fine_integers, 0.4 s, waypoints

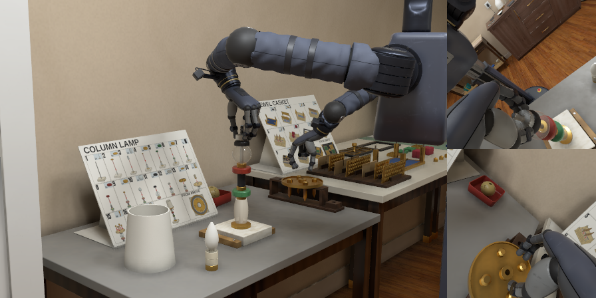R 450 -296 131, 0 0 -100, 99 -15 0, 43, tips 15 18 125, 24 76 125, 6 76 125, -10 40 66, -21 39 60. L 484 122 298, 0 0 -100, 96 -28 0, 26, tips 15 -25 124, 24 -66 126, 6 -67 125, -11 -43 56, -22 -42 51. Base. Camera -209 1562 560, 45 -87 -19, -89 -46 0
44952,-29579,13148,23839,20434,13,4343,1532,1777,12457,2362,7619,12536,627,7621,12508,-971,4049,6631,-2122,3929,5999,48380,12163,29812,-25111,-18841,65,2591,1516,-2529,12424,2440,-6559,12551,626,-6682,12534,-1056,-4296,5568,-2204,-4188,5091,0,0,0

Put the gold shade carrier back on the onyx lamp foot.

44926,-29597,13165,23692,20621,39,4383,1545,1752,12460,2361,7681,12533,625,7627,12504,-972,4048,6638,-2101,3932,6008,48380,12215,29857,-21274,-23089,14,3521,1519,-2136,12429,2333,-7096,12559,626,-7061,12542,-1079,-4323,5526,-2127,-4104,5178,-1,-9,-2
